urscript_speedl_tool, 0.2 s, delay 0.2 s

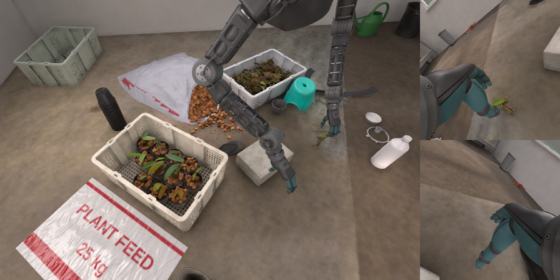R 313 842 432, 0 100 0, 63 0 -78, 96, tips 15 -12 123, 21 106 124, 4 106 125, -13 107 122. L 683 960 809, 0 100 -1, -19 1 98, 58, tips 15 -11 124, 21 -83 125, 4 -84 125, -12 -84 122. Base. Camera 1130, 0 79 61, 100 0 0

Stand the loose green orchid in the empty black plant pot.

speedl(in_tool([0.000, 0.000, 0.000, 0.00, 0.00, 0.00]), a=5) # right
rq_move(0) # right
set_thumb([0.000, 0.000, 0.000]) # right
set_index([0.000, 0.000, 0.000]) # right
set_middle([0.000, 0.000, 0.000]) # right
set_ring([0.000, 0.000, 0.000]) # right
speedl(in_tool([-0.026, -0.002, 0.106, 0.02, 0.04, 0.00]), a=5) # left
rq_move(121) # left
set_thumb([-0.003, -0.036, 0.000]) # left
set_index([0.000, 0.016, 0.000]) # left
set_middle([0.000, 0.000, 0.000]) # left
set_ring([0.000, 0.007, 0.000]) # left
set_base([0.000, 0.000, 0.00])
